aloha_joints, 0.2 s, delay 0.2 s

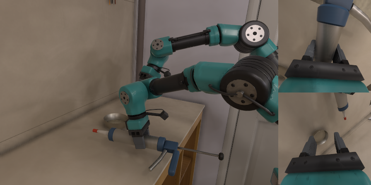R joints -3 35 72 7 57 25, 740 -255 207, 27 44 -86, 39 76 51, 53. L joints -27 61 62 -12 80 29, 691 -47 65, -25 2 -97, 9 100 0, 49. Camera 551 641 480, 22 -93 -30, -97 -24 4
[-0.474, 1.070, 1.076, -0.206, 1.400, 0.501, 0.52, -0.054, 0.613, 1.259, 0.123, 0.990, 0.440, 0.57]

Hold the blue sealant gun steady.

[-0.490, 1.003, 1.224, -0.301, 1.357, 0.172, 0.42, -0.049, 0.747, 1.215, 0.344, 0.770, 0.402, 0.47]
